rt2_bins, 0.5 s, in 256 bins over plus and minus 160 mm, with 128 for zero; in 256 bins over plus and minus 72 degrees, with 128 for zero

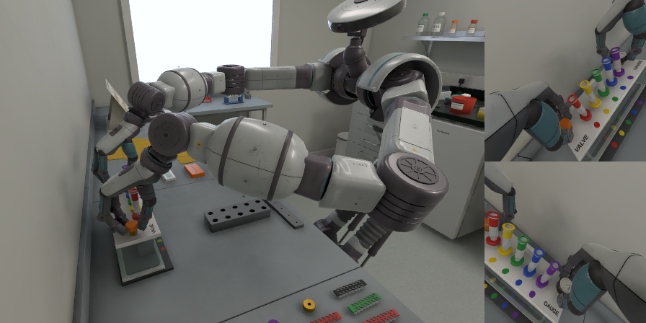R 942 194 147, 1 1 -100, 89 46 1, 30, tips 20 33 153, 35 83 155, 9 83 154. L 863 434 145, 1 1 -100, -100 6 -1, 19, tips 22 -38 153, 34 -77 155, 8 -78 154. Base. Camera 703 1021 544, -15 -90 -40, -99 16 1

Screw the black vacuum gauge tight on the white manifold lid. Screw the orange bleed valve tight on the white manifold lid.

0 128 129 127 128 128 62 225 129 128 129 128 128 128 128 128 128 129 130 127 129 128 62 247 127 128 128 128 129 127 128 128 128 128 128 128
